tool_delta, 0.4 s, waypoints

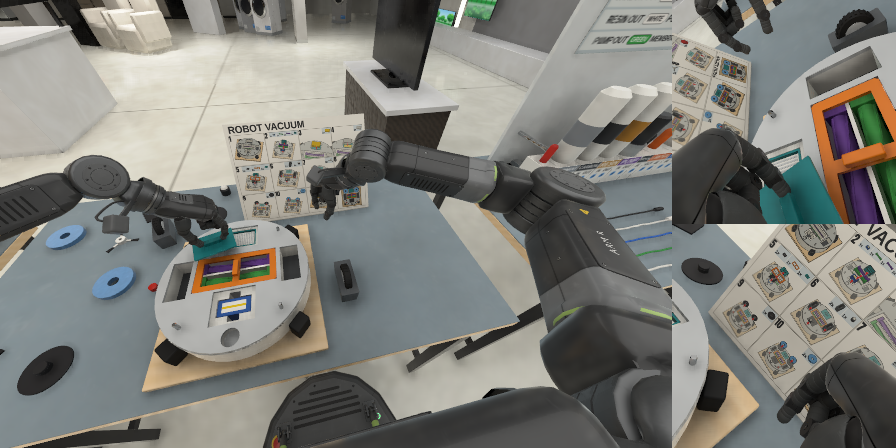R -33 409 412, -12 99 -10, -57 1 82, 19, tips 15 23 124, 15 70 126, 7 44 74, -10 40 66, -22 39 60. L -292 426 328, -1 100 -4, -88 -3 -48, 22, tips 15 -21 124, 15 -71 125, 6 -45 62, -10 -43 56, -22 -42 51. Base. Head -11 46. Camera 1377, 1 75 66, 100 -1 0

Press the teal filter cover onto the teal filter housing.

R499500500500500500501t500500500i500500500m500500500r500500500l501500499 L484448507499500531485t501483497i502517496m500500500r500501500l501501501 B500500500
